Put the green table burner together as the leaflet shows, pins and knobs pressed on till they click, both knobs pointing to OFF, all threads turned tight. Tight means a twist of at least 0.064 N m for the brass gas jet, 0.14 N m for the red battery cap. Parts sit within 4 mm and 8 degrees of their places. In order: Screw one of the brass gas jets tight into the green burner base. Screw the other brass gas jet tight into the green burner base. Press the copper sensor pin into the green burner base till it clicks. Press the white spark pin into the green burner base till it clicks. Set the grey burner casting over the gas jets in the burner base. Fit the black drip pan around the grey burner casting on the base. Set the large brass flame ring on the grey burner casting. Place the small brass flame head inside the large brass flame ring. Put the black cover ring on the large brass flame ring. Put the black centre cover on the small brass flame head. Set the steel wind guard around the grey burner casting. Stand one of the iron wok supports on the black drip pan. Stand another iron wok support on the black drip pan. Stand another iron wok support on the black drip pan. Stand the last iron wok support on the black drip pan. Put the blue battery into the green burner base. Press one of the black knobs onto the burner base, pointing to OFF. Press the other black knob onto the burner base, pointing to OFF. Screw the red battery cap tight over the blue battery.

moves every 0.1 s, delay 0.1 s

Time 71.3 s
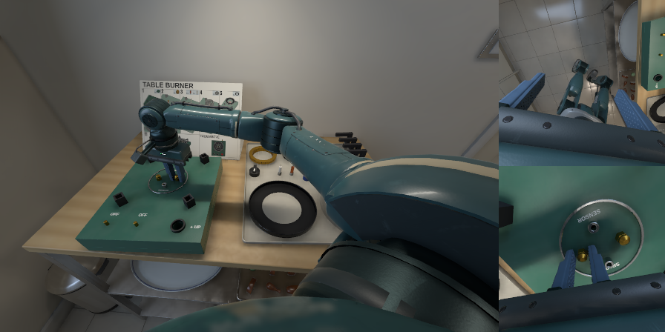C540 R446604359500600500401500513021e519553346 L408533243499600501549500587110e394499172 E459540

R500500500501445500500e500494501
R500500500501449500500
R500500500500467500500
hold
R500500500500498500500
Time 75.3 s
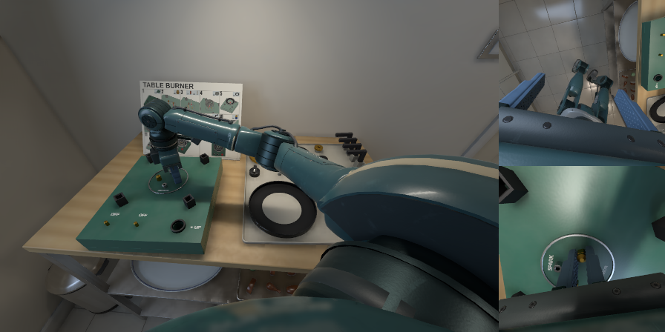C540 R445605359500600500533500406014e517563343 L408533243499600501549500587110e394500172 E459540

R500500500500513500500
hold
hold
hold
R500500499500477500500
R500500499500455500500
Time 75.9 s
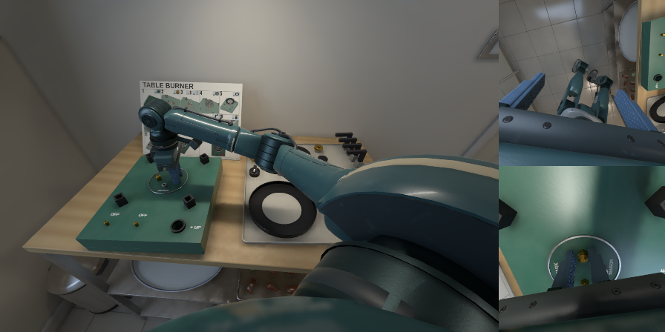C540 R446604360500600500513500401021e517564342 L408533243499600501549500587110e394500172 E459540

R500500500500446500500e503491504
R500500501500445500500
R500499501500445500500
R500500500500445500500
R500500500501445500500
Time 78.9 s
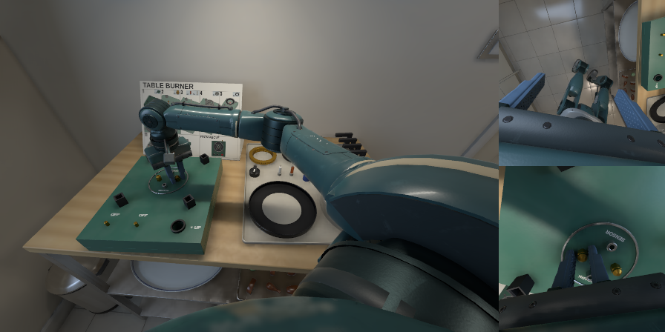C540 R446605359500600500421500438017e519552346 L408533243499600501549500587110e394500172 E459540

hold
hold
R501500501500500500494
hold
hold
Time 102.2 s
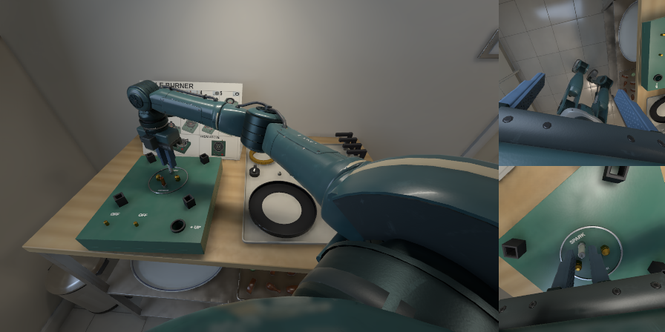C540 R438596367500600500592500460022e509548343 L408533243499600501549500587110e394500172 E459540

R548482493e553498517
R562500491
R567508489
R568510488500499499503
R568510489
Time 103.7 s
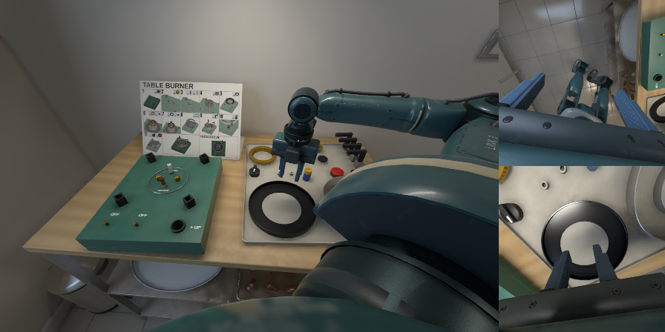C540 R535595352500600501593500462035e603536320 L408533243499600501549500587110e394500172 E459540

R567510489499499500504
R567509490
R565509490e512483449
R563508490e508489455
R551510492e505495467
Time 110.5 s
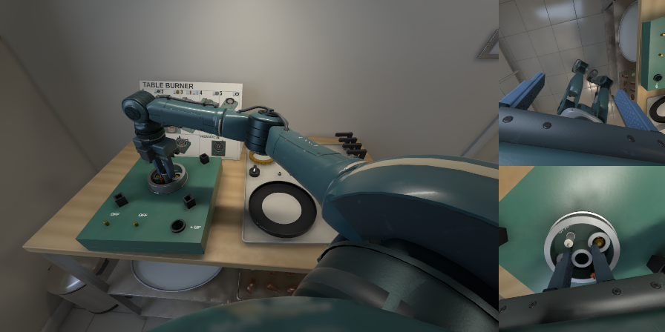C540 R438600360500600500593500462029e510551343 L408533243499600501549500587110e394500172 E459540

R500501500501500500508
hold
hold
R503496499
R503486499
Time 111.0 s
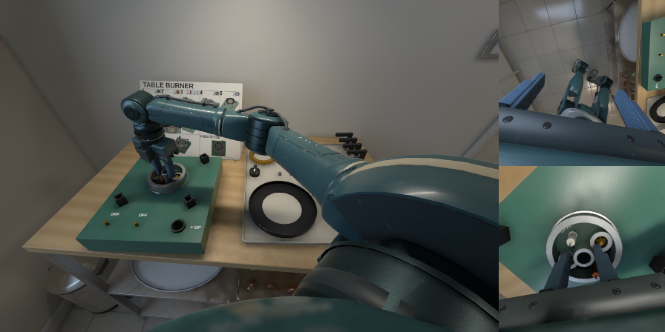C540 R437600360500600502593501462036e510551343 L408533243499600501549500587110e394500172 E459540

R506473499e505484504
R513464500499502500500
R529472501499504500495
R546493501500505500500
R557511501500506499496
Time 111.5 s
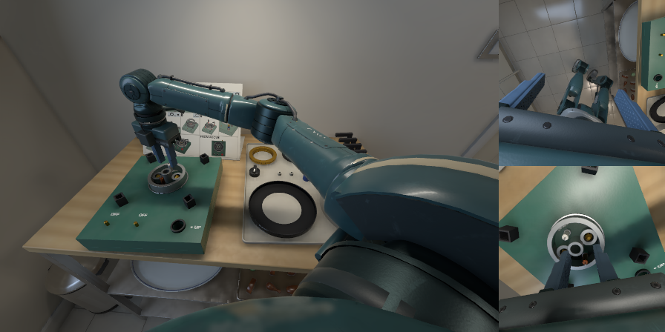C540 R444587360500600501591500460032e516546346 L408533243499600501549500587110e394500172 E459540

R561519501499507499500
R561521501499507500496
R560521501500507500500
R560521501500507500496e562503493
R560521501499507500500e559498489
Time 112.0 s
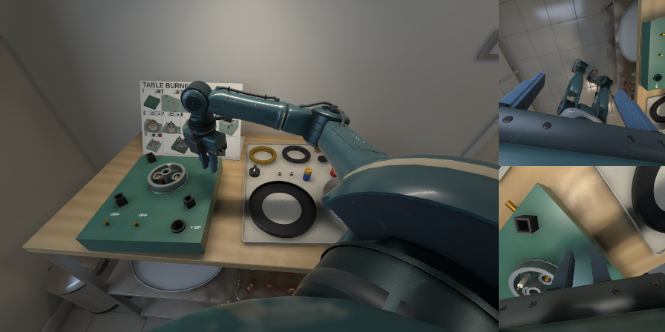C540 R475595360500600501586501449024e548552349 L408533243499600501549500587110e394500172 E459540

R559520501499507500496
R556519501500507499500
R545518501500505499500
R527518501499503500500
R512514501
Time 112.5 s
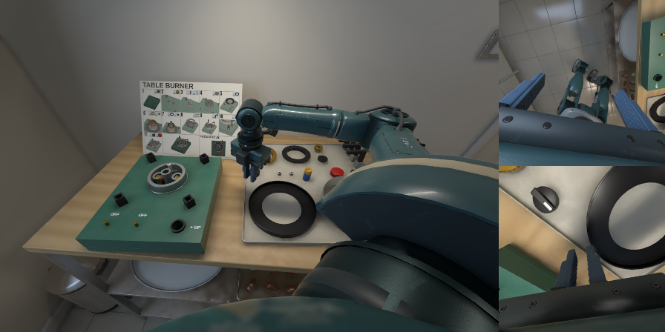C540 R503605361500600501580500439016e576550341 L408533243499600501549500587110e394500172 E459540

hold
R501502500
hold
R500500500
R500506500
R499516500500501500500
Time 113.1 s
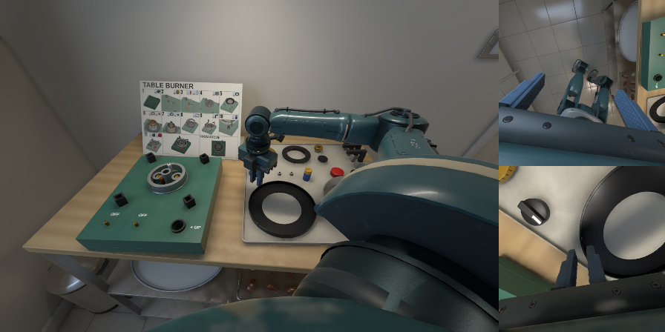C540 R508609361500600500579500438016e579550340 L408533243499600501549500587110e394500172 E459540

R500523499
R499523500
R499517500
R500508500
hold
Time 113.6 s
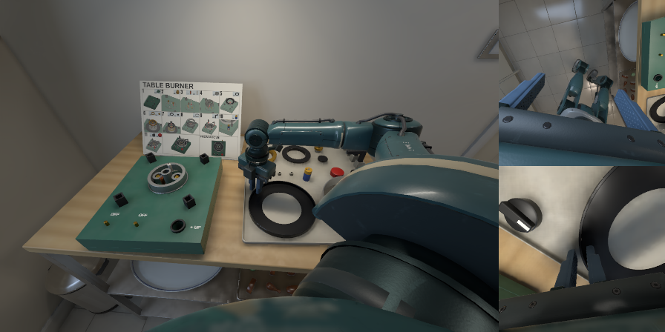C540 R507619361500600500578500437016e578553340 L408533243499600501549500587110e394500172 E459540

hold
R500500500500500500484
hold
hold
hold
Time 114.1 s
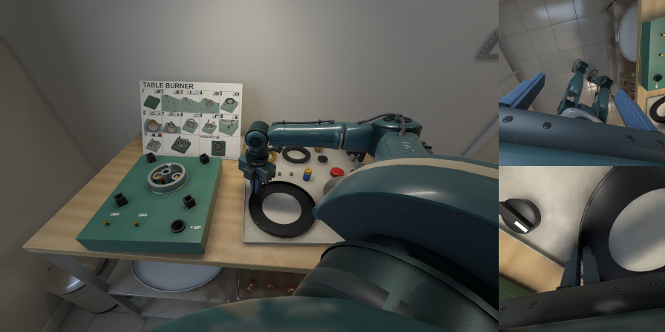C540 R508619361500600500578500437004e578553340 L408533243499600501549500587110e394500172 E459540

hold
hold
R500488500
R499474499501499500500
R492460497500494500500
R481455494500487499500
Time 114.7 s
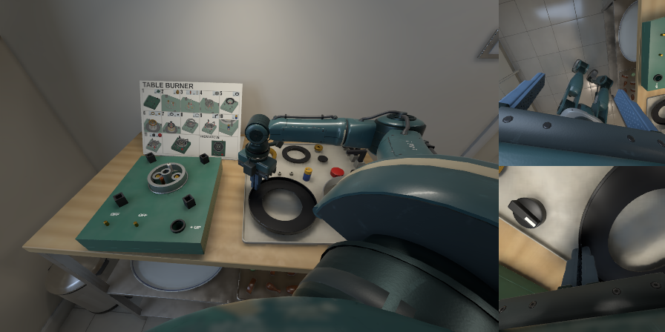C540 R507613361500600501579501439003e579552340 L408533243499600501549500587110e394500172 E459540

R462461489500476499500e468498516
R447473483500466499500e451501520
R439480480500460499500e441503519
R437483480500458500500e438503514
R436484480500458500500e436499509
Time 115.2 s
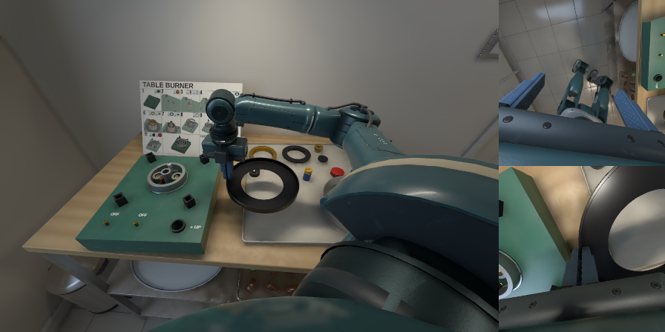C540 R483596353500600501599500490003e560551347 L408533243499600501549500587110e394499172 E459540

R436484479500459500500e433495504
R436484479500459499500e435491499
R436484480500458500500
R437483480501458500500
R439486480501459500500
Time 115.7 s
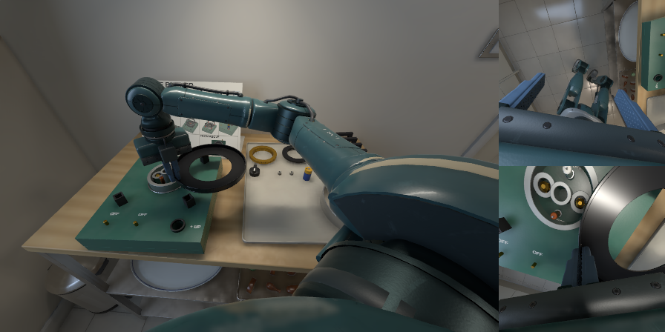C540 R449587343500600499578501562003e525548348 L408533243499600501549500587110e394499172 E459540

R447499483501465500500
R458514487501473500500
R477523494501485501500
R492524499
R501516501
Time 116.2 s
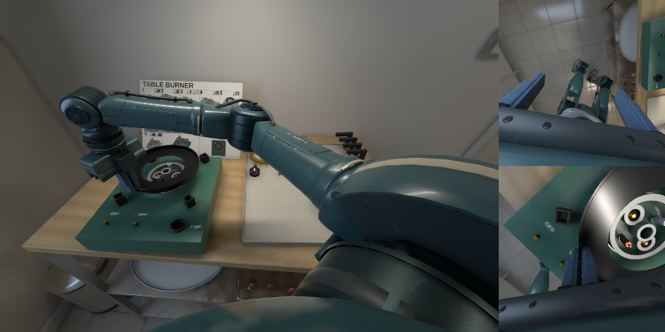C540 R427590336500600500540500592003e502546339 L408533243499600501549500587110e394499172 E459540

hold
R500500501
hold
hold
R500506500501500499500
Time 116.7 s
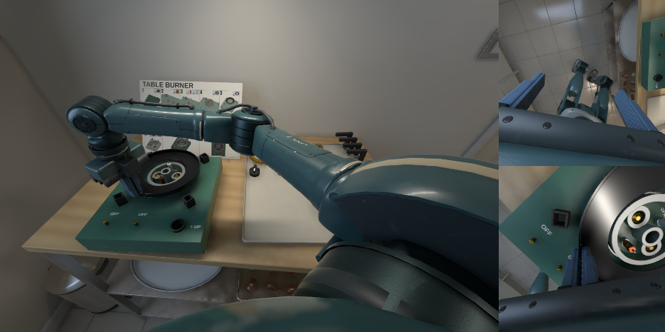C540 R427594336499600500540501592003e502549339 L408533243499600501549500587110e394499172 E459540

R500512501501500498500
R500516501502500498500
R500515502e499503499
R500514501e499503499
R500510500e500504499
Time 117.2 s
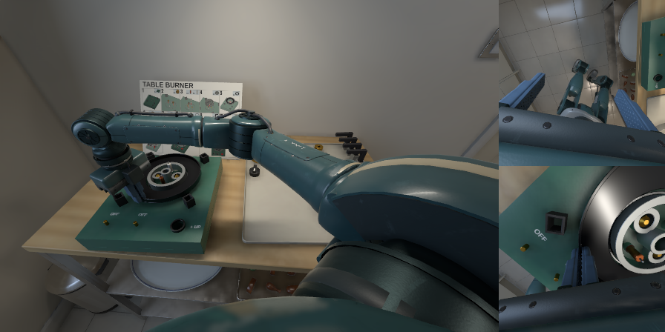C540 R427601336501600501540498592003e501551338 L408533243499600501549500587110e394499172 E459540

R500506500e499503499
hold
hold
hold
R500500499
R501499499
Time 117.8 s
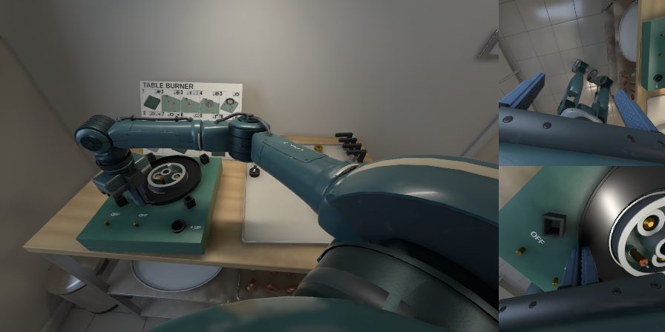C540 R427604336502600502540498592003e501552338 L408533243499600501549500587110e394500172 E459540

hold
R501500500
hold
R500501499
R500501500500500499500
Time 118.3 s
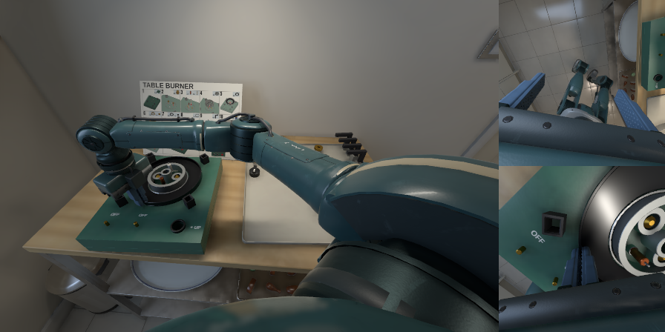C540 R427604336501600502540498592003e502553338 L408533243499600501549500587110e394500172 E459540

hold
hold
R500501500500500499510
hold
hold
hold
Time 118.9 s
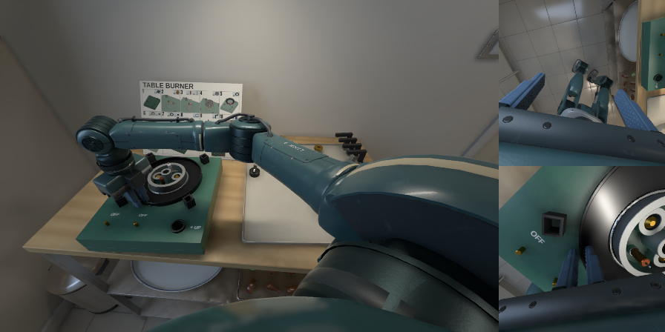C540 R427604336501600502540498592013e501553338 L408533243499600501549500587110e394500172 E459540

R500498500
R500489500
R501477500
R507465505
R517461513499501500503
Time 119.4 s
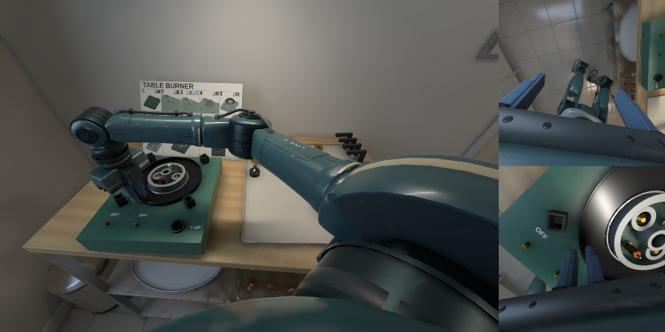C540 R427599336501600502540498592013e501551338 L408533243499600501549500587110e394500172 E459540

R532475526499503500500e530488517
R544495535500505500500e544498520
R551508540500505500500e551504519
R552512541499504500500
R551512542499504500500
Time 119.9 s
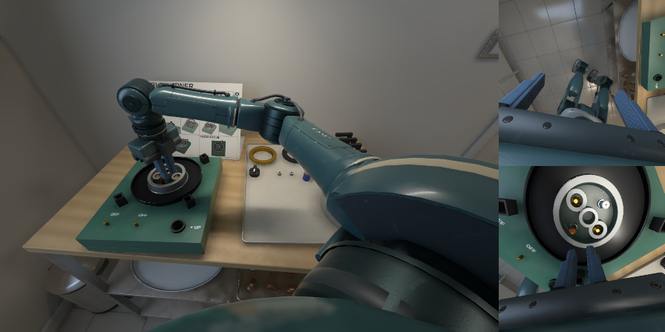C540 R448591352501600501546499589016e518547347 L408533243499600501549500587110e394500172 E459540

R551512541500505500504
R551511541500505500500
R551512541500505500506
R551512541500505500500e538500499
R551512541500505500500e536498497
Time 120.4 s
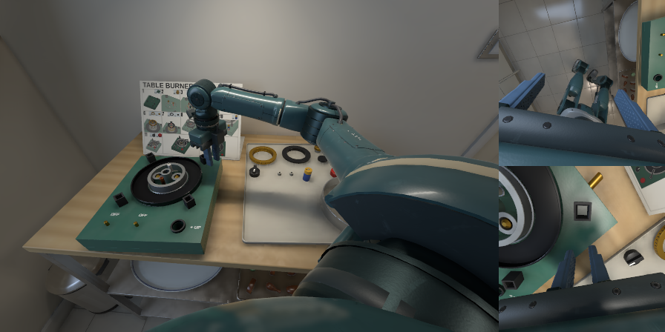C540 R475597374501600500554499584022e543550350 L408533243499600501549500587110e394500172 E459540

R551511541500505500500e531499496
R551512541500505500503e525500496
R550512540500504500500e519500497
R545512536500504500500e514501497
R531514525e508502498
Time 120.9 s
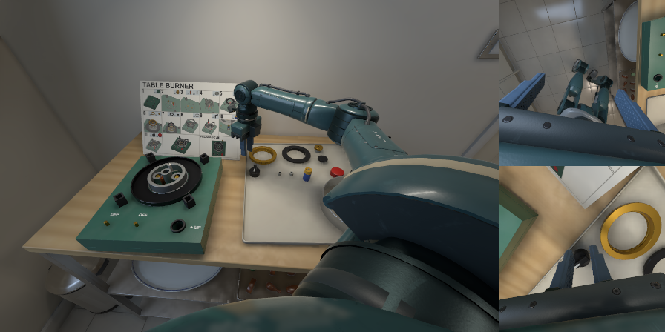C540 R500603394500600499560500580025e559549348 L408533243499600501549500587110e394500172 E459540

R516515513
R506511505500501499500
hold
hold
hold
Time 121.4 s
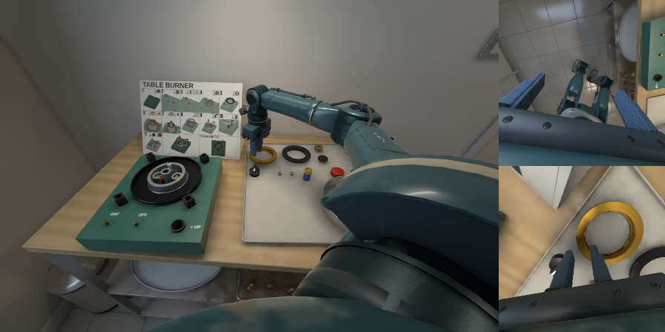C540 R509608401501600499562500578025e560550347 L408533243499600501549500587110e394499172 E459540

hold
R499511500501500501500
R498521500
R498525500
R498521501
R500512500
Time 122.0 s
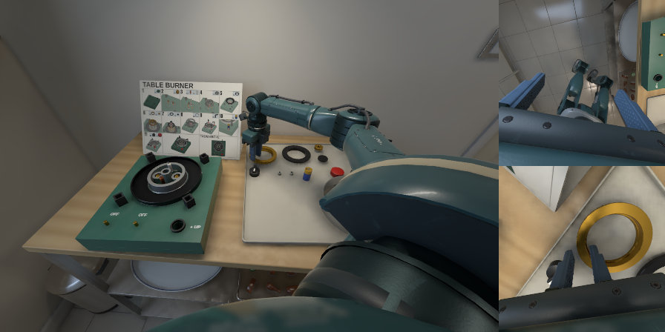C540 R508615401500600500562500578025e560553347 L408533243499600501549500587110e394499172 E459540

hold
R500500500
R500500500500500501475
hold
hold
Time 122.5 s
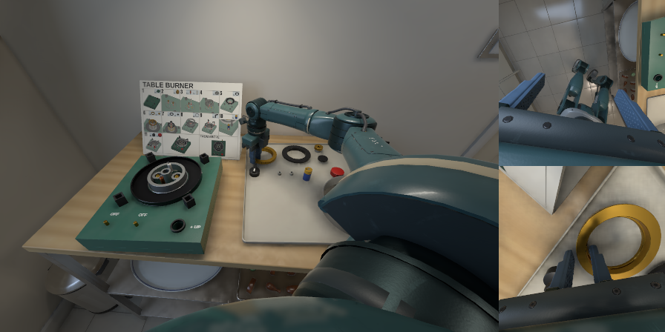C540 R508618401500600500562500578022e560554347 L408533243499600501549500587110e394499172 E459540

hold
hold
hold
R499489500
R499476499
R499461499
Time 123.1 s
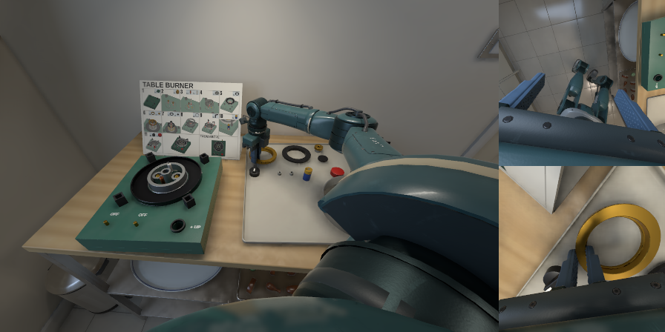C540 R508617401499600500562501578014e560554347 L408533243499600501549500587110e394499172 E459540

R496453497
R483454489
R469462480e487487505
R456475471500499499500e480492505
R448485466e474495505
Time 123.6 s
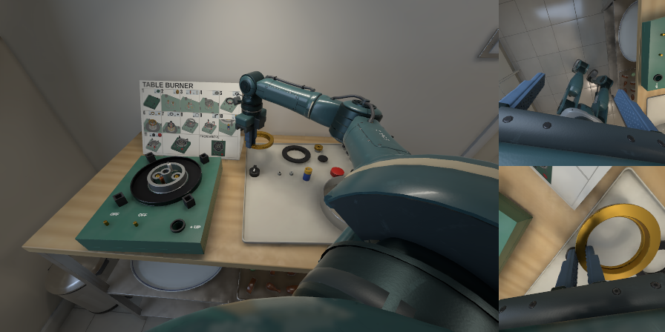C540 R501596396499600500563501578014e559547348 L408533243499600501549500587110e394499172 E459540

R445490464
R445490464
R445491464
R445490465
R445490465
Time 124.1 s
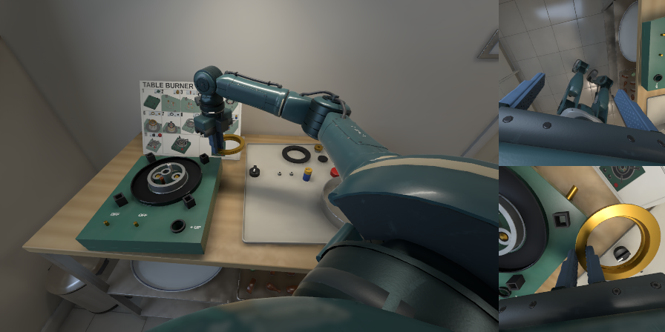C540 R473590378500600500562500578014e542546350 L408533243499600501549500587110e394500172 E459540

R446490464e454495494
R446491464501500499500e451493490
R446491465e449492486
R448494466e450493483
R453498469500500500500e456495481
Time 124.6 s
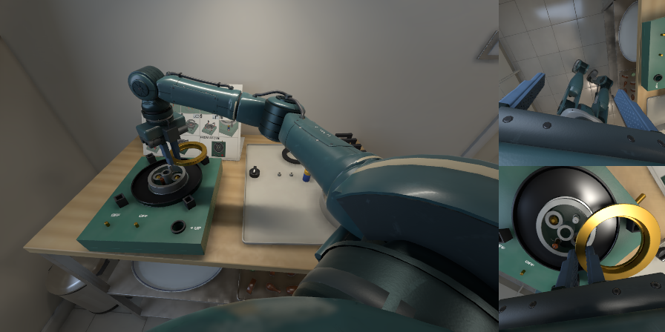C540 R444586359501600500562499578014e516545346 L408534243499600501549500587110e393500172 E459540

R469508480e472500486
R486515491
R497512498
hold
R500499500
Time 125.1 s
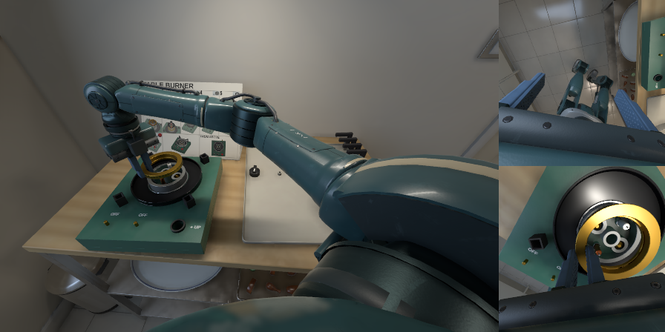C540 R430589350501600500562500578014e503544340 L408533243499600501549500587110e394499172 E459540

hold
hold
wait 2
R501499500
hold
hold
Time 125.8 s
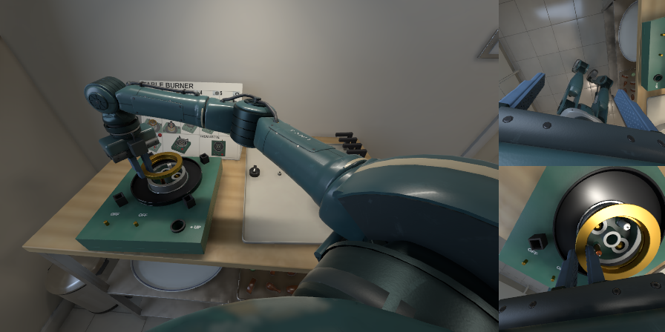C540 R430590350500600500562500578014e503544340 L408533243499600501549500587110e394499172 E459540

hold
R500505501
R501511501
R501514501
R500513501501500500500
R500511501
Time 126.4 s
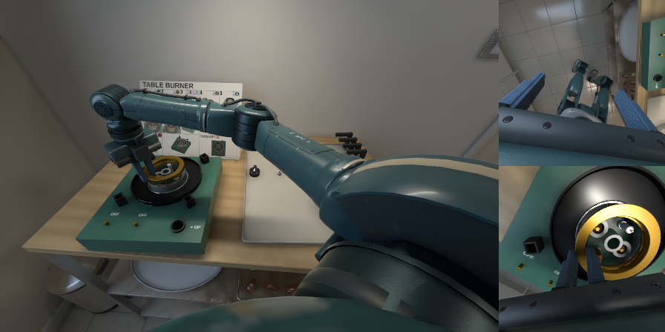C540 R430594350500600500562500578014e504546340 L408533243499600501549500587110e394499172 E459540

R500509500
hold
R500501500
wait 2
R500501500500500500510
R500501500500500500508
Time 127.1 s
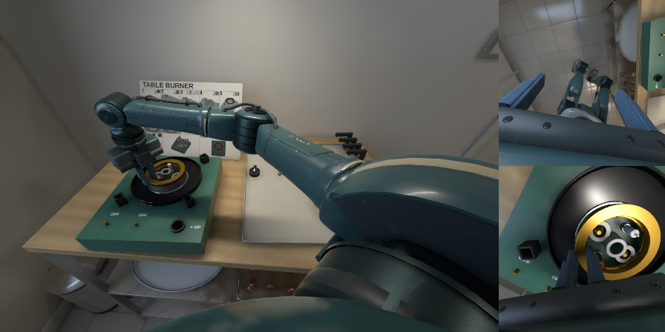C540 R430597350500600500562500578014e504548340 L408533243499600501549500587110e394500172 E459540

hold
hold
R501494500
R501483500
R508472504500501500500
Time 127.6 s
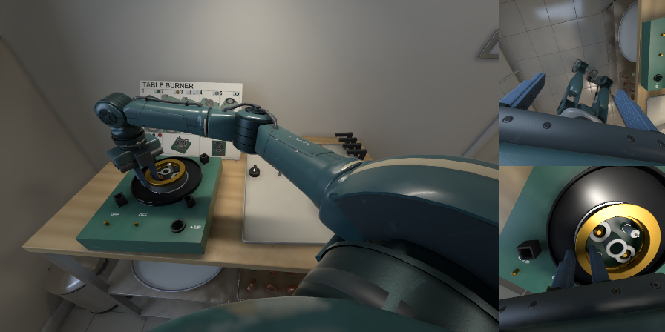C540 R430597350500600500562500578022e504548340 L408533243499600501549500587110e394499172 E459540

R520466509500502501500
R536474517501503501504
R549491524502505502500e550499519
R557504528502506502500e558503518
R559508529501506502500
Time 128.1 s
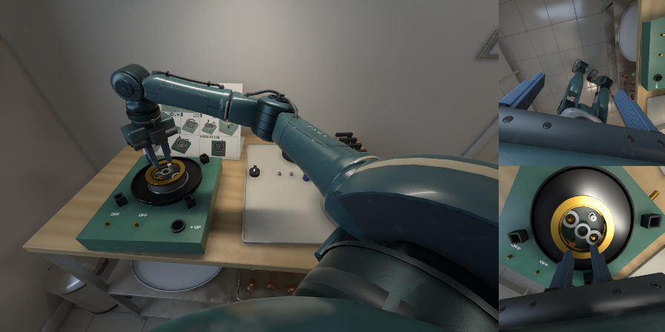C540 R444585357498600502566499575026e518545347 L408534243499600501549500587110e394500172 E459540

R560510528501506501504
R559508528502506502500
R559509528502506502500
R559509529502506501500
R559509529502506501504e551498490
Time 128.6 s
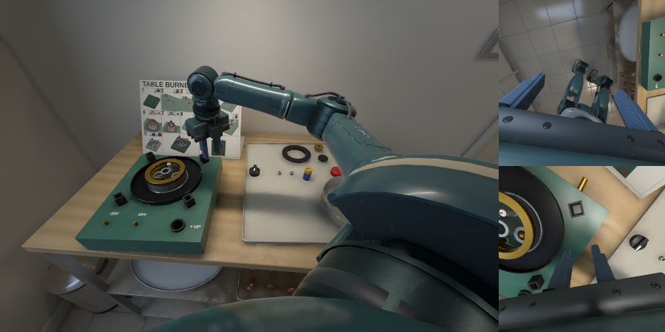C540 R472588370495600506573500568030e550547350 L408532243499600501549500587110e394499172 E459540

R559509529502506502500e549496487
R559509528502506502500e545495485
R559509528502506501500
R559508529502506501505
R559509529502507501500
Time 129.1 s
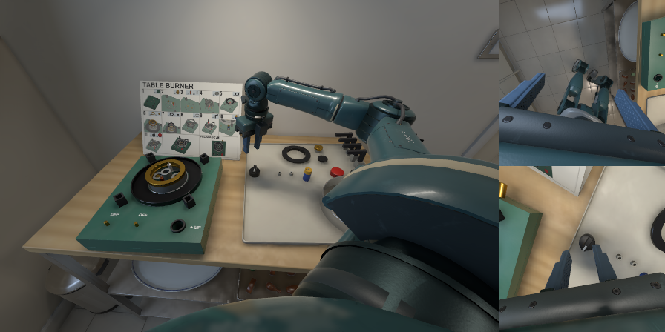C540 R507594387492599511581500559034e575546343 L408533243499600501549500587110e394500172 E459540

R559509529502507502500
R559508528503506502500
R559508529503506501504
R559509529502506501500
R559509529502506501500
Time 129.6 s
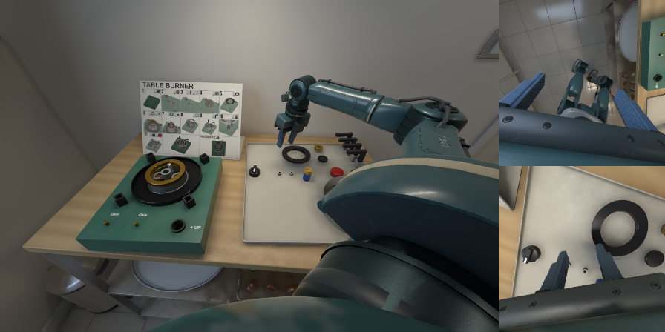C540 R535598401491598515587500550043e589544334 L408533243499600501549500587110e394500172 E459540

R559509528503506501500
R558508528503506501504
R556508527503506501500
R544510522502505501500
R528513514502503500500
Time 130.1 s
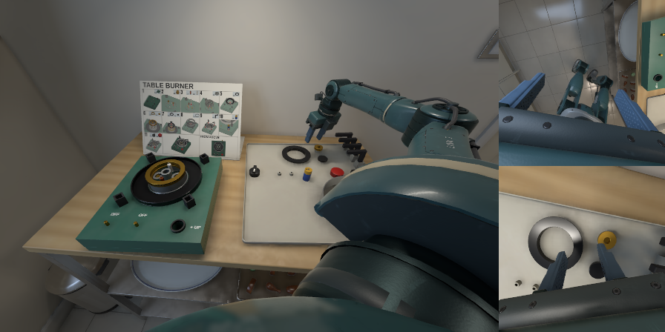C540 R570603417491597521592501539047e590544333 L408533243499600501549500587110e394500172 E459540

R512512507
R505506502
hold
hold
hold
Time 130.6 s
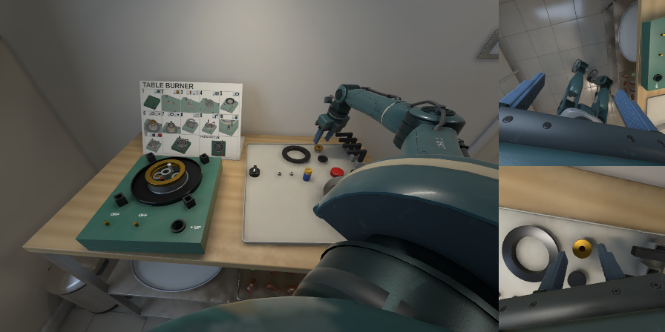C540 R578607421491597523593500537047e588546334 L408533243499600501549500587110e394500172 E459540

hold
hold
R499500500
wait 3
R499511501
R499521501499501500500
R499524501
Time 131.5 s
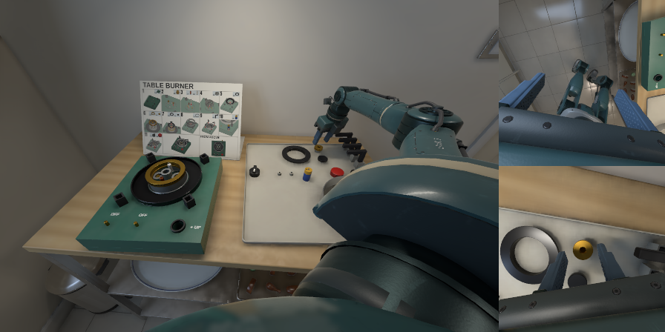C540 R577610421491597523593500537047e588546335 L408533243499600501549500587110e394500172 E459540

R500520501500500500500
R500511500e498500501
hold
R501499500
R500501499500500500492
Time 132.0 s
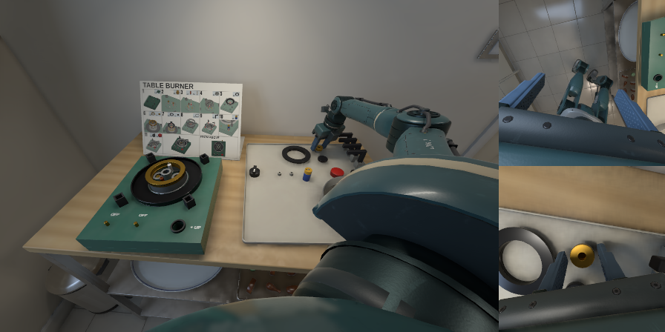C540 R577617421491597522593500536047e586548336 L408533243499600501549500587110e394500172 E459540

hold
R500500500500500500492
R500499500500500500492
R500500500500500500492
hold
